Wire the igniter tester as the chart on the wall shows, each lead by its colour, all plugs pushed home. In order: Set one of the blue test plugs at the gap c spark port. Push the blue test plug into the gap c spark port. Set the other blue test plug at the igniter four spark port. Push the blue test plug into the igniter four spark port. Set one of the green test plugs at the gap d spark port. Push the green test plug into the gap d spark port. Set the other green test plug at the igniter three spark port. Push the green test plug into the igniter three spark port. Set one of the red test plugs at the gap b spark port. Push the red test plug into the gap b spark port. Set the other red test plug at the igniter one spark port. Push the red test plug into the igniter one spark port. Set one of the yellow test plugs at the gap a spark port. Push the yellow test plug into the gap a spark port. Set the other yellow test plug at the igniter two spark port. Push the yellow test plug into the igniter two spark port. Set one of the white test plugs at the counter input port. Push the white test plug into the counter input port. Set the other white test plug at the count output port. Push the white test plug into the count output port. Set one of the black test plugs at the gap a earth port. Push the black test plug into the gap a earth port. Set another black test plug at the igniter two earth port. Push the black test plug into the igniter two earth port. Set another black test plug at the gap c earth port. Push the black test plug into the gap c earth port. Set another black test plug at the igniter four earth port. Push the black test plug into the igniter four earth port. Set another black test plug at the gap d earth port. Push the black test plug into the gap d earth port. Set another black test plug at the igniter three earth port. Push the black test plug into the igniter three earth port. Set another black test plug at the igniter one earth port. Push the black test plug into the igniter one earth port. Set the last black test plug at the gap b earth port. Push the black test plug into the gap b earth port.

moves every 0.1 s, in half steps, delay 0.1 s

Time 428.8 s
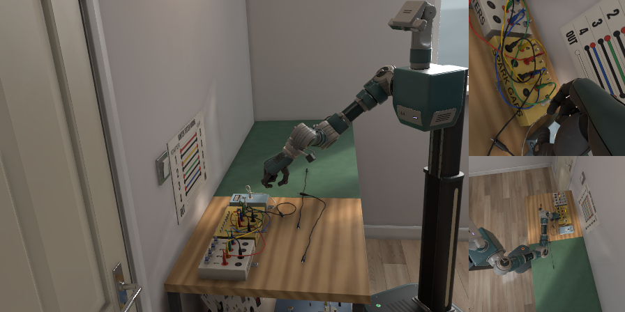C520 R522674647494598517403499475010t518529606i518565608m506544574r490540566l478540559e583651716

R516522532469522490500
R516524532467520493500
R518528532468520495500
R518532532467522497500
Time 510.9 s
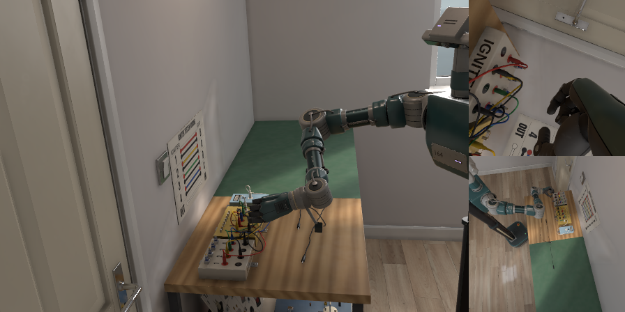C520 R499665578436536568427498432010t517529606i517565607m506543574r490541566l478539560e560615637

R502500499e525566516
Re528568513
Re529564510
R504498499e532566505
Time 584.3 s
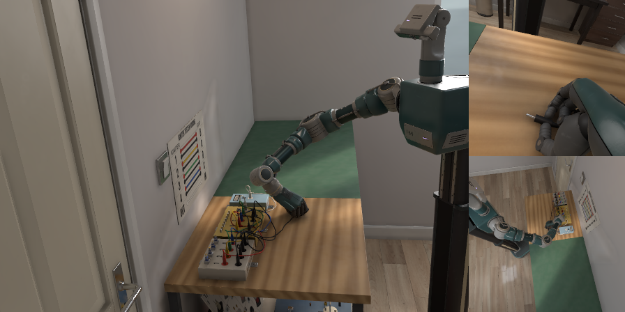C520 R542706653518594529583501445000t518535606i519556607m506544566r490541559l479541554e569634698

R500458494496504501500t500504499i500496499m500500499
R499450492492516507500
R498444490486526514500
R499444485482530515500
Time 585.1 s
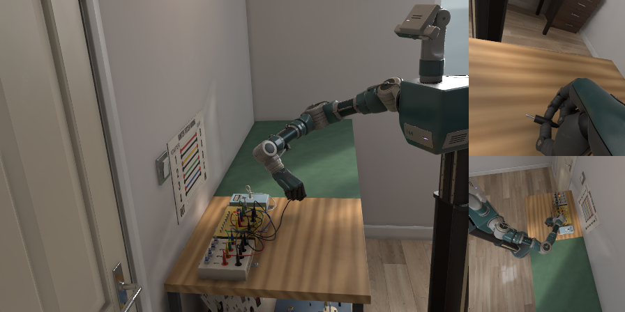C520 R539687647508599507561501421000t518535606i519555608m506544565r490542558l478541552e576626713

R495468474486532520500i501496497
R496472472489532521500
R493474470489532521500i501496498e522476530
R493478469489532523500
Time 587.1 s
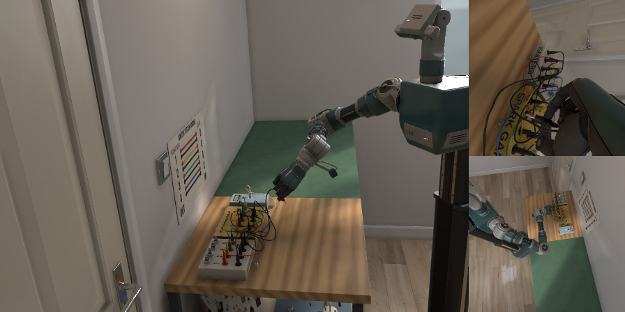C520 R519672620440573534451501413000t518535606i519555608m506545564r490542557l478541552e577640704

R468498484515532522500t501506497i501494496m500500499
R467500487515532522500t501507497i501493496
R466500489516532520500
R462502491516532520500t501508496
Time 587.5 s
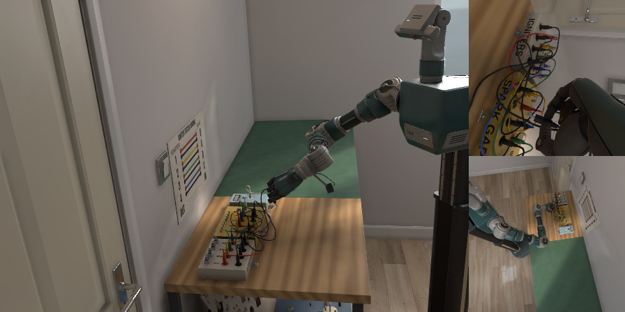C520 R513672618441561553434501425000t518535606i519555608m507545563r490543556l478542551e573647689

R459502494518532519500e479508431
R458504496519532516500t501507497
R456506497519532516500t500506498i501494497
R454512498519532516500t500505498i501495497
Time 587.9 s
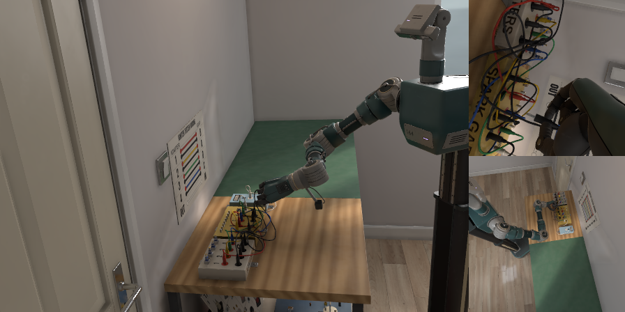C520 R503672618451544575416500445000t518535606i519555608m507545563r490543556l478542551e569649674

R453518500518530515500t501504498
R462526501513524512500t501505498
R477536500509514507500t501506497i501494496
R491534499506506504500t500507497i501493496
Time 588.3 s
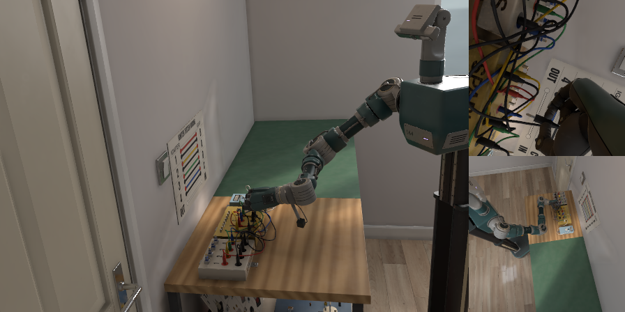C520 R495677619462532587408497461000t518535606i519555608m507545563r490543556l478542551e568650662

R498526501t500504498i501496498
R502514499t500503499
Ri501497498m500500501r500499501l501499501
Ri501496498m500500502
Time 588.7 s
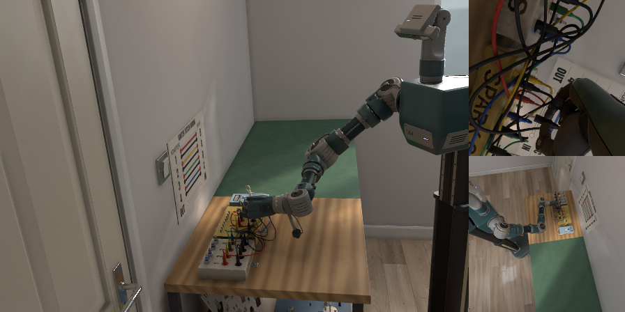C520 R495681619462531587408497461000t518535606i519555608m507545563r490543556l478542551e569651660

Rt500504498r500499502
hold
R497500503498500501500
R490504508
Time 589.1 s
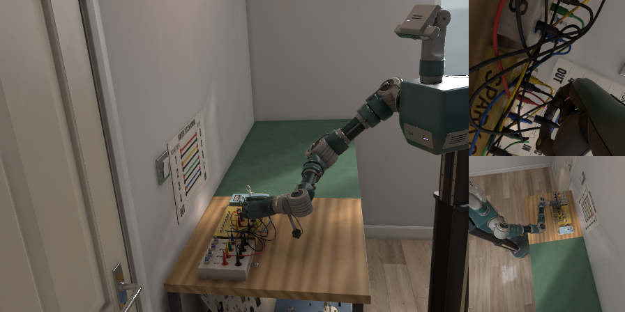C520 R494681619462531587408497461000t518535606i519555608m506545565r490542558l478541552e569651660

R493514509
R498522505
R502526499
R501522497
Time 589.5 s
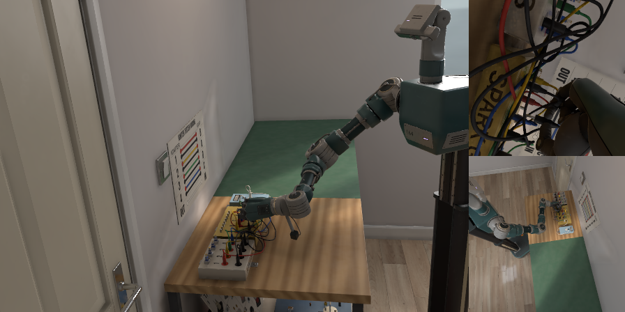C520 R493685621462532587408497461000t518535606i519555608m506545565r490542558l478541552e570652660

R505518496
R509512495
R512506491
R512502491
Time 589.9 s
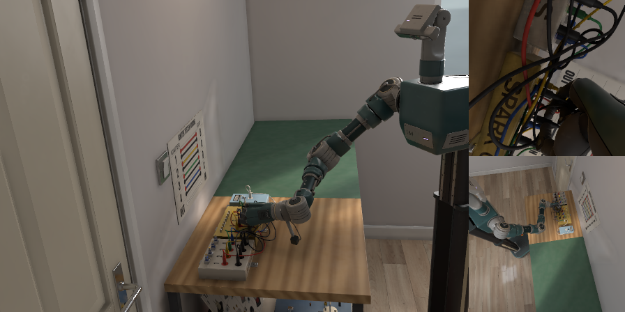C520 R493688620462532587408497461000t518535606i519555608m507545565r490542558l478541552e570653659

R513500489
R515500488
R515498488500500500500m500499500e497498491
R513498489t500505498i500495498r500501499
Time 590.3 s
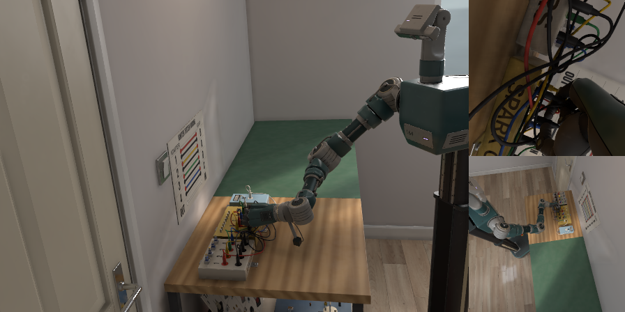C520 R496688618462532587408497461000t518535606i519555608m507545565r490542558l478541552e571653658

Rt501506497i501494497m500500499
Rt501507497i501493497m500500498r500501498l500501499
R497498503t501504498i501496498
R493498509t500504498r499500500
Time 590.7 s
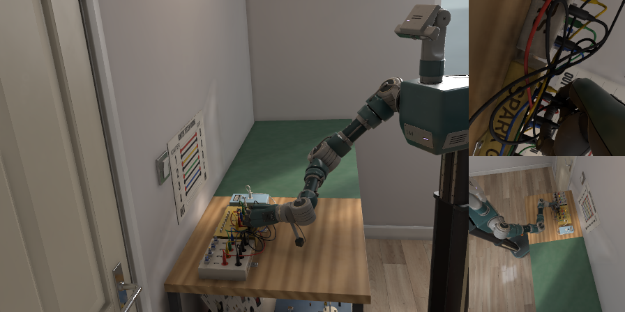C520 R496688617462532587408497461000t518535606i519555608m507545563r490543556l478542551e570653658

R491498510m500500501r500499501l501499501
R494502507
R499504503
R502506499
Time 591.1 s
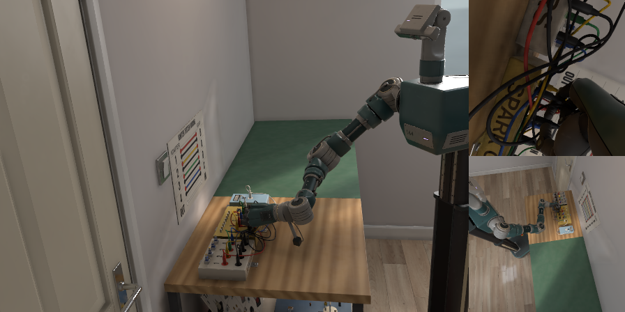C520 R494688619462532587408497461000t517535606i519555608m507545564r490542557l479541552e570653658

hold
hold
hold
Rt501507497i501494496m500500501
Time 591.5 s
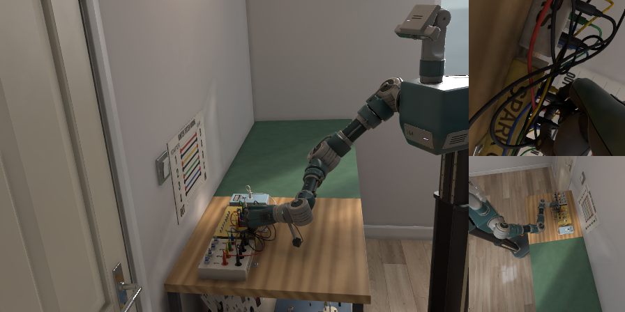C520 R494689619462532587408496461000t517535606i519555608m507545564r490542557l479541552e570653658

Rt501509496i501491495m499500500
R503504501497500499500m500500499r500501499l500501499
R503508501
R503510501495500498500t501510495i502490494
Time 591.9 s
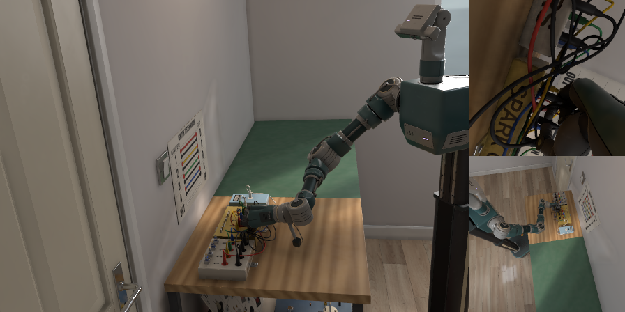C520 R494689619462533586408496461000t517535606i519555608m506545564r490543557l479541552e571653658

R504510500t502512494i502489493m500500499
R503510501497500497500t503514493i503487492r499500499
R502510499497500499500t503515491i502485490
R504508499t504517490i501483488
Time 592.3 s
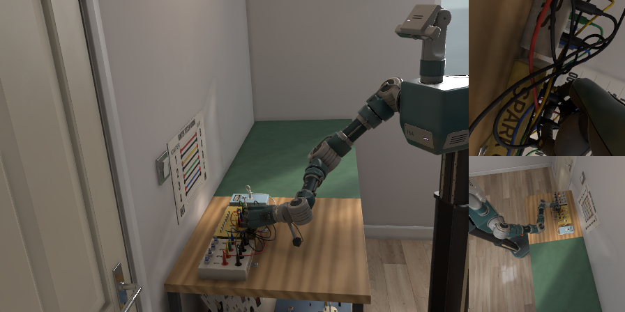C520 R494691619463536586408497462000t515536606i520555609m506545563r490543556l478542551e571654659

Rt505519489i504482487
Ri503482487
hold
Rt505518489
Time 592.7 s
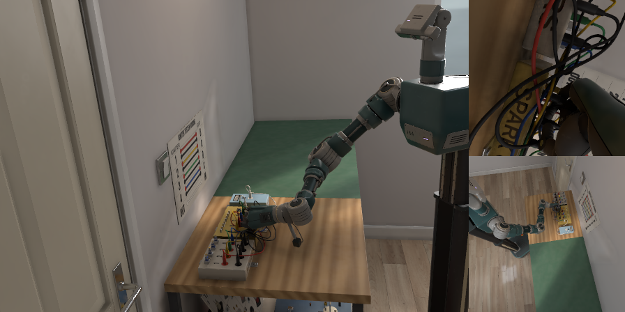C520 R494691619463537585408496462000t515536606i519555609m506545563r489543556l478542551e571654659

R504498499t505514492i503487491m500500502r500500502l500499501
R504494499t503504497i500497496m500499507r500499504l501497503
R502494499t503498500i500505499m500499508r501497507l501498507
R502492499500500500500t502497500i499506499r500498507
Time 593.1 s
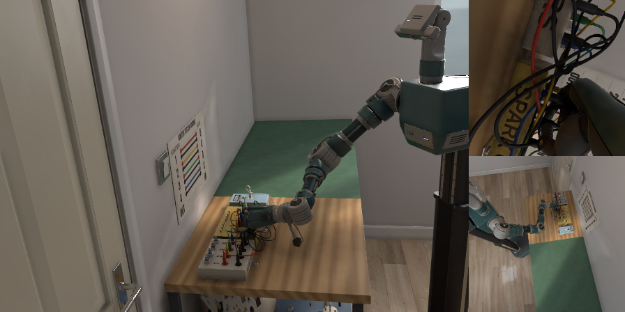C520 R494691619463537585408497462000t517535605i519558607m507543570r490541562l479539556e571654659

R502486499i499506500r500499505l500500504
R503480501t501497501m500500502l500500502
R503478501502500499500t500499501i500500501m500500502r500500502
R503480501501500497500i500499500m500500502
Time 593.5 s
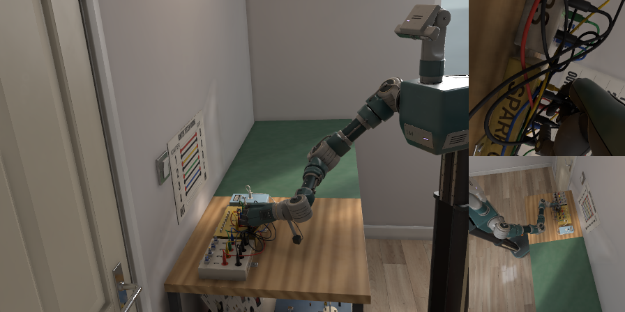C520 R494688619463537585408497462005t518532606i518562608m507543572r490540565l478539559e570653660

R503486501m500500502
Rt500501500
hold
Rt500502499i500497500
Rt500504499i501495500
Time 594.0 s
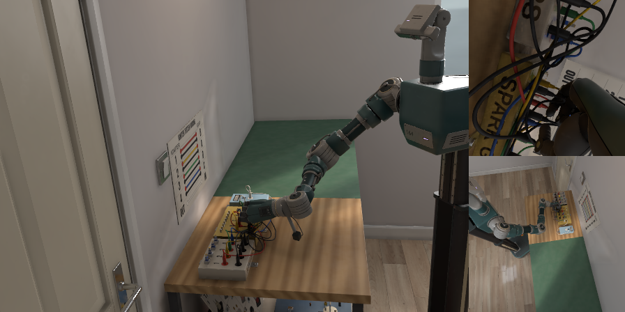C520 R494686620464537585408498462004t518533607i518561608m507543574r490540566l478539559e570652661

Rt500504500
Ri501495500
Ri500495500
Rt500501500i500495500
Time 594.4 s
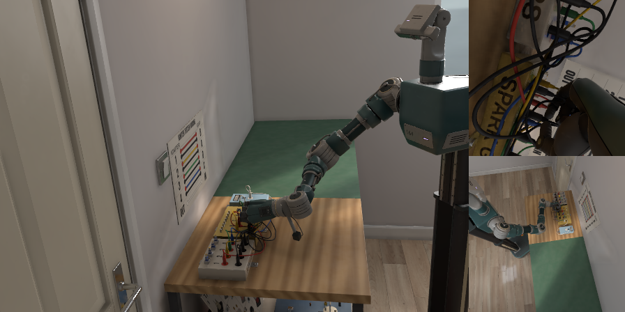C520 R494686620464537585408498462000t518537607i519555608m507543574r490540566l478539559e570652661

Rt500501498i500497498
Rt501510494i502490494m500500497r500500497l501500498
Rt502517489i504484489
Rt503518489i504483489m500500497r500500497l501500497
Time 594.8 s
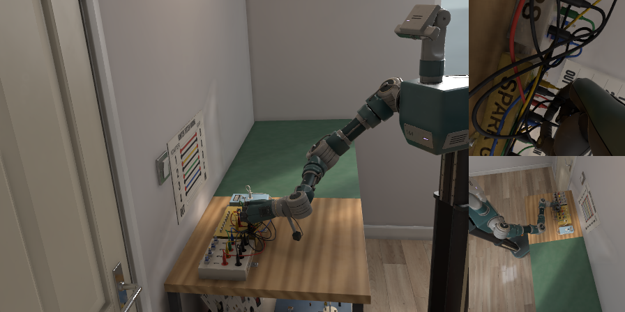C520 R494686620464537585408498462000t518538606i519553607m507543572r490540564l479539558e570652661

Rm500500497r500500497
Rt502518489m500500497r500500497l501500498
Rm500500497r500500497l500500498
Ri504484488m500500497r500500497l500500498
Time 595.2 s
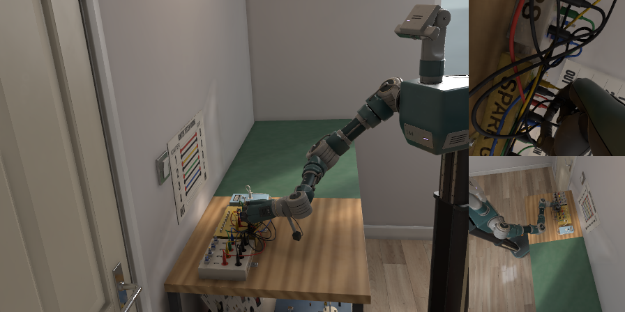C520 R494686620464537585408498462000t518538606i519552608m507543568r490540560l479539555e570652661

hold
Rm500500497r500501497l500501498
R503504497
R503508497
R506514498m500501498r500501499l500501499
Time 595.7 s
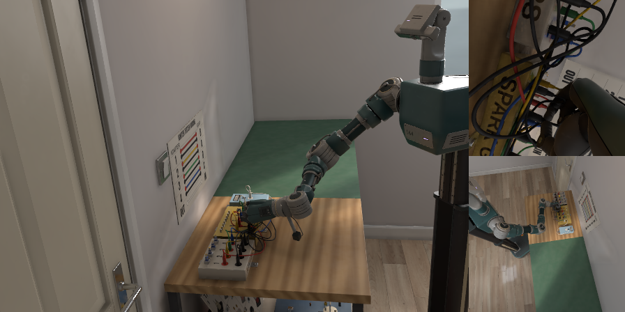C520 R494686619463537585408497462000t517538606i519552608m507543565r490541557l478540552e570652660

R506518500
R506520500
R506522500i504483488m500501499r499501499l500501499
R506526500
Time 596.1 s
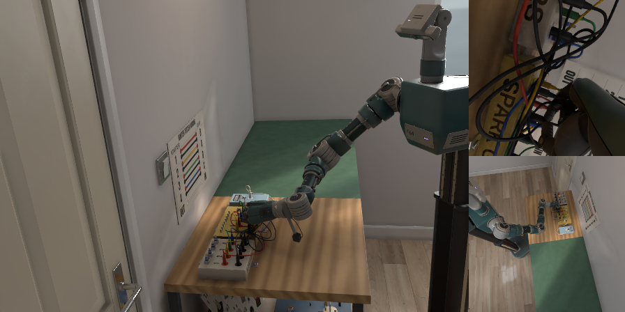C520 R494687619463537585408497462000t515538606i519553608m507545563r490542557l478541551e570653660

R507528502
R507526502
R507528502
R507530502
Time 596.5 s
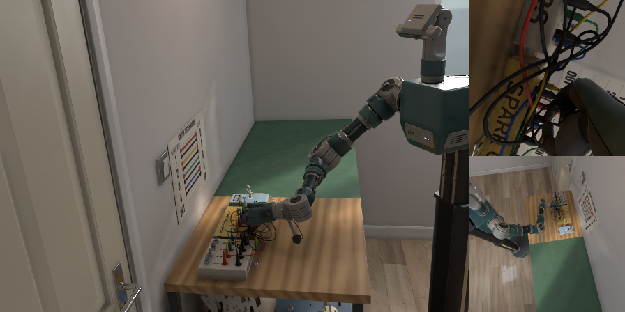C520 R494688619463537585408496462000t515538606i519553608m507545563r490542556l478542551e571653659

hold
hold
R507520502t504516491i503485490m500500501r500501500l500500501
R507512502t503506496i501495495m500499505r500499504l501498502
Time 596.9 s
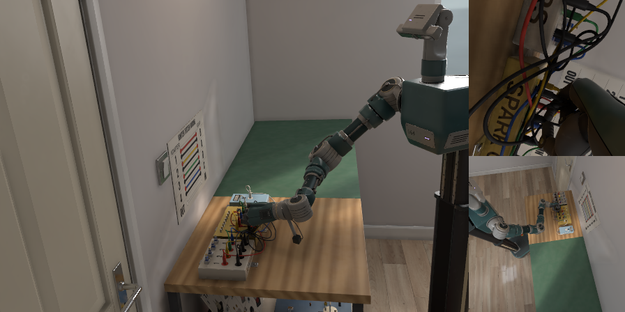C520 R495688619463537585408496462000t515538606i519553608m507545563r490542556l478542551e571653660

R505506502t502496500i499507499m499498510r501498508l501499504
R504498500t502491502i499511500l501498504
R508488493t502489503i498512501m500500503r500500503l500499503
R511472483t501493501i499507501m500500502r500500502e491488493
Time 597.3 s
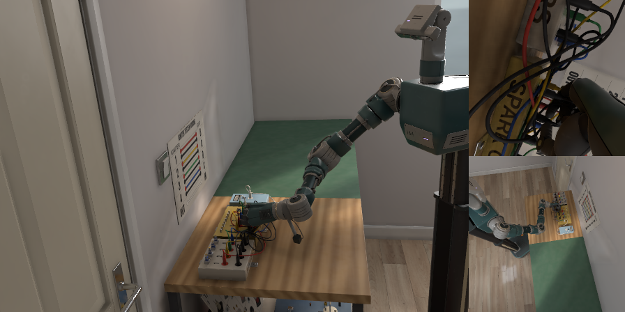C520 R495688619464537585408498461007t517531607i518563608m506543572r490540563l479540556e571653660

R516460475t500498499i499502500m500500502r500500502l500500502
R517450470t500498499i500502500m500500503r500500502
R519436465t499492501i499507500r500500502
R524426461t498487502i499512500l500500502
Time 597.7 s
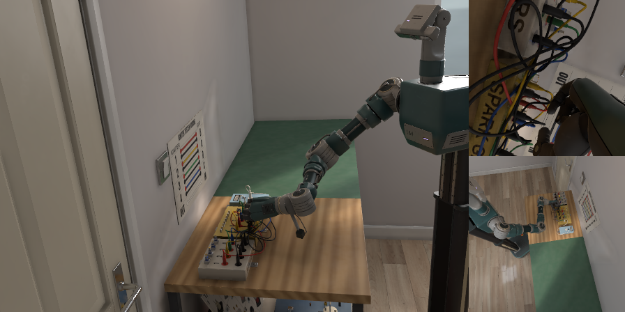C520 R498678613463537585408498461014t518526607i517568608m506543574r490540566l478540557e568651658

R541420461500496500500t498487503i498513503
R556418462501492502500
R574424468501488502500i499504502e490486502
R583430471500484500500l501499501
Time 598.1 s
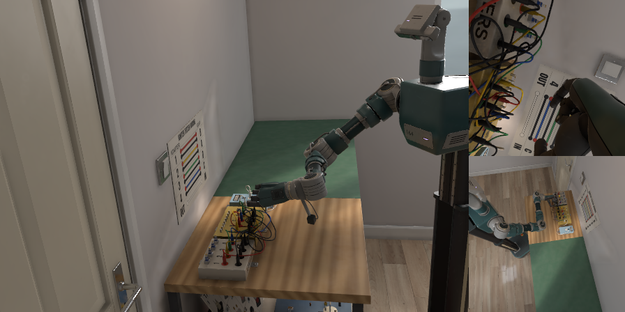C520 R508662606458537583410497456033t516514609i515580611m506544574r490540566l478540559e566648656

R589436475502482499500
R591440475502484499500e527536486
R584448479502488499500e557568470
R569460485500492500500e564570465
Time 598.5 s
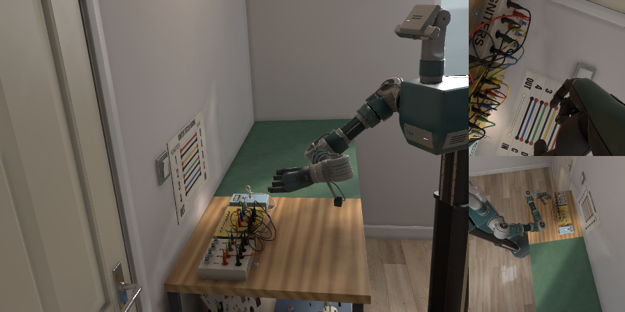C520 R527649600448538577417498445034t516513610i515581611m506544574r490540566l479539560e571654654

R540478492501496502500e541540478
R516494496
hold
R502500499
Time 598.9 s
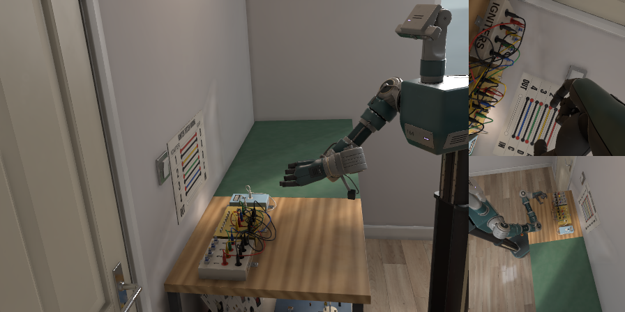C520 R530647599447537576417497444034t516513610i515581611m506544574r490540566l479539560e576659651

hold
hold
hold
hold
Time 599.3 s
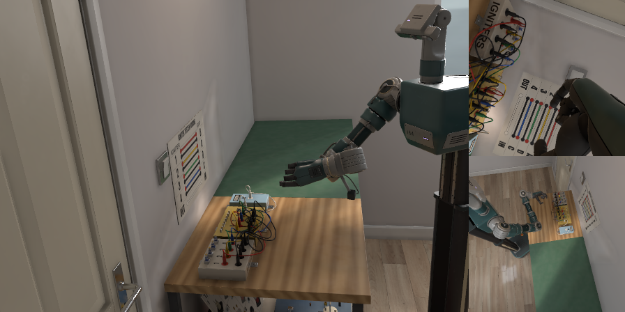C520 R530647599447537577417497444034t516513610i515581611m506544574r490540566l479539560e576659651

hold
hold
hold
hold
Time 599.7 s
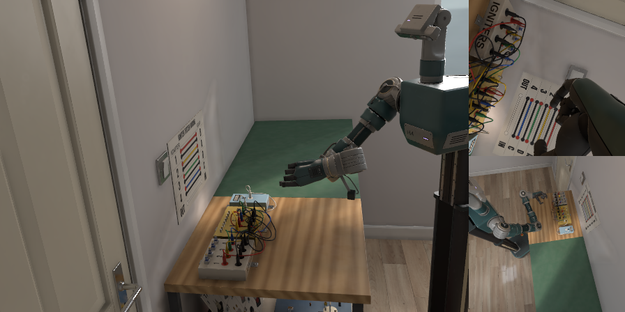C520 R530647599447537577417497444034t516513610i515581611m506544574r490540566l479539560e576659651

hold
hold
hold
hold
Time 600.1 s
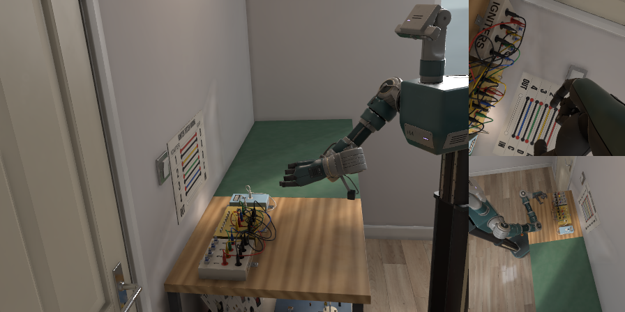C520 R530647599447537577417497444034t516513610i515581611m506544574r490540566l479539560e576659651

done
